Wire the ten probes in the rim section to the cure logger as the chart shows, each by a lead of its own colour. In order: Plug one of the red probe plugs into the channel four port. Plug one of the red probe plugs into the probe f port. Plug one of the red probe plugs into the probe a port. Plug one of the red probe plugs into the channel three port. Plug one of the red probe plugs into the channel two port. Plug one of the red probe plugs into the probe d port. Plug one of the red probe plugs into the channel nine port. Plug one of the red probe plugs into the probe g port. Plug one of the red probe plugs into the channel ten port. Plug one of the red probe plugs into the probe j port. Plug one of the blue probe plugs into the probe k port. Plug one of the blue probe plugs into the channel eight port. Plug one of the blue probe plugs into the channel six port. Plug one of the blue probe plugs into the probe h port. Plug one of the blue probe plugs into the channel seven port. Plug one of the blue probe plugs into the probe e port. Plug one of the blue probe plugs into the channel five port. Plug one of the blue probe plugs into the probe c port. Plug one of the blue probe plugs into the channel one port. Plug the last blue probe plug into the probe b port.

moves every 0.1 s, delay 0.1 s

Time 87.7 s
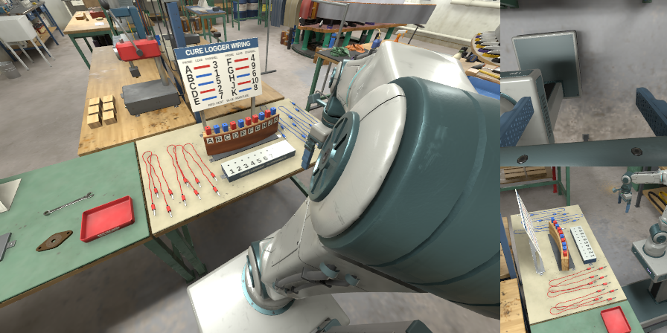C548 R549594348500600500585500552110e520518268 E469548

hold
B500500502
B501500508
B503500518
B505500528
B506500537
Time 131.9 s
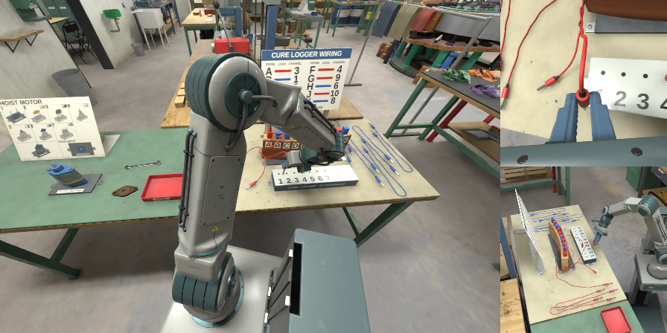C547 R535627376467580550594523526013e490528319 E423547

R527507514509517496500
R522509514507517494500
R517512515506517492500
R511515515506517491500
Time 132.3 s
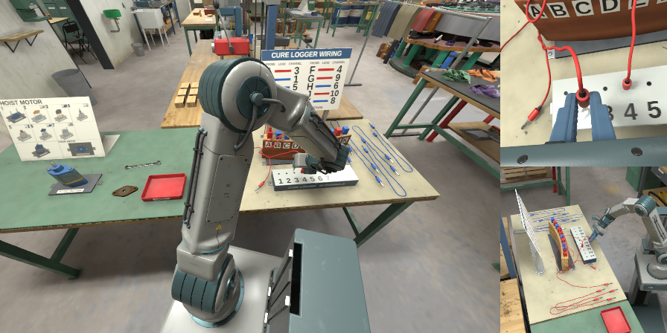C547 R546631382487575565599513505013e491529320 E423547

R506517514505516491500
R504517513504514492500
R500517512503510493500
R499516510502507495500
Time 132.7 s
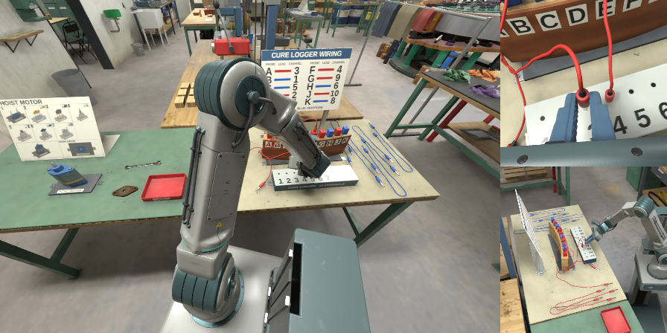C547 R548638388509571570599502486013e489531324 E423547

R499509506
hold
R500500500
hold
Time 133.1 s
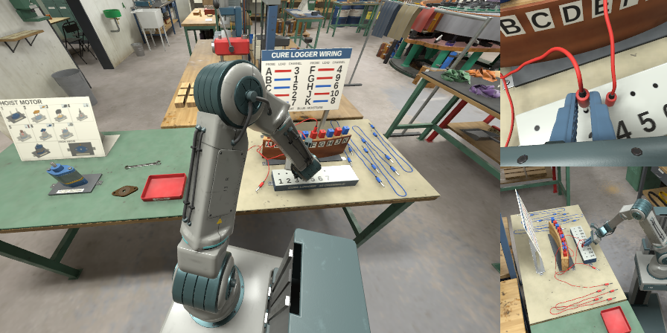C547 R548640390512570571598500483013e488532327 E423547

hold
R500503500
R500507501
R499509501
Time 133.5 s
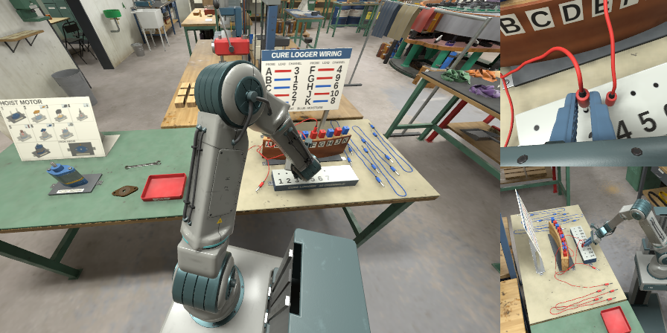C547 R548642390512570571598500483013e489533328 E423547

R500509500
R500509500
R500512500
R500515500
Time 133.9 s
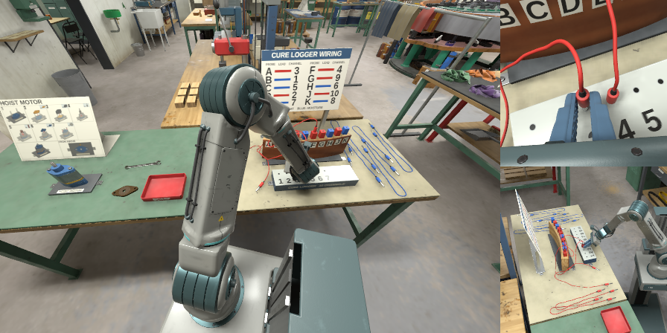C547 R548646390512570571598500483013e489536331 E423547

R499518500
R499520499
R499520499
R499519500
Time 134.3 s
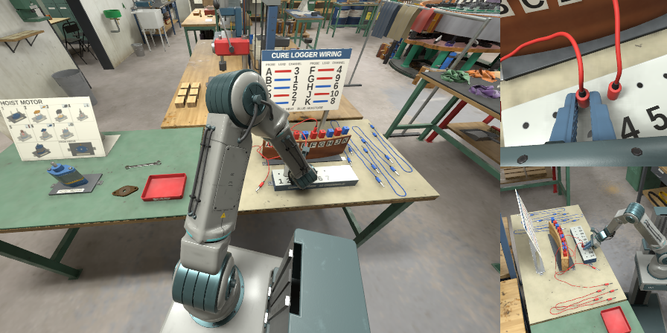C547 R548652391513568572598500483013e491540337 E423547

R499509500
R499504499
R499499499
R499498499
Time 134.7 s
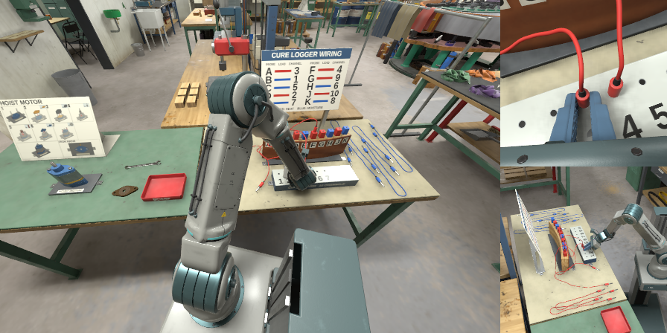C547 R548652390513569571598500483013e491540336 E423547

hold
hold
R499498499500500500510
hold
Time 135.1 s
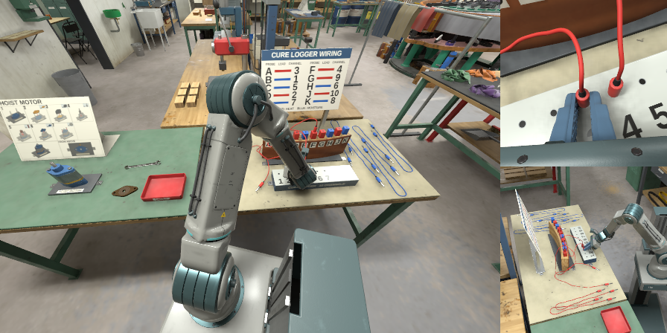C547 R548652390513569571598500483023e490540336 E423547

hold
hold
R499497496
R497490488
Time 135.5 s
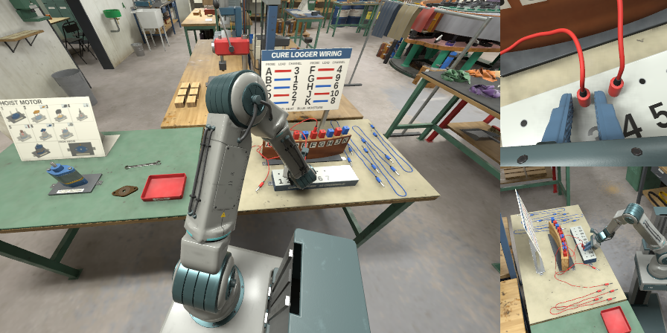C547 R547651389512570571598500483023e490539335 E423547

R494485481499499503500
R490485479496497507500
R488487481493495511500
R485490485491493513500
